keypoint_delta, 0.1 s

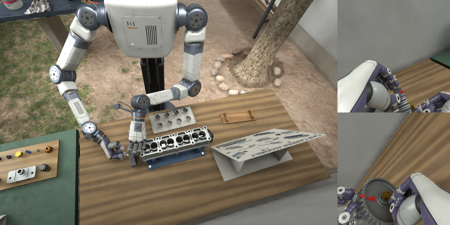R -204 861 250, 99 13 1, -5 49 -87, 0, tips 21 44 80, 17 50 125, 6 44 75, -10 40 66, -23 38 59. L -171 777 242, -28 85 -45, -20 40 89, 12, tips 15 -34 124, 21 -61 126, 4 -61 125, -12 -62 122, -28 -64 109. Base. Camera 950, 1 87 49, 100 -1 0

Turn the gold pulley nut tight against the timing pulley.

R501487492501499500501499500t500500500i501497499m500500500r500500500l500500500 L501508498500505509504497491t495509502i500500500m500500500r500500499l500500500 B500500500
